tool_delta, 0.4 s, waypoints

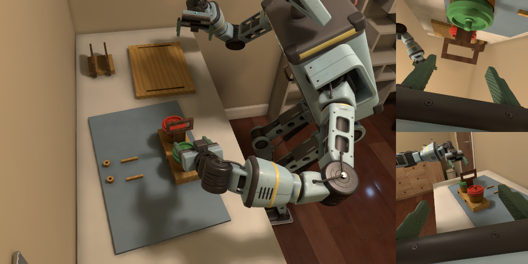R 24 737 1193, -4 7 -100, -100 -7 4, 110. L 19 808 708, -30 41 86, -94 -1 -33, 80. Base. Camera 1006, 4 73 68, 100 -5 0

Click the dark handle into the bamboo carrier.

R500500500 L500500498500500500500 B500500500
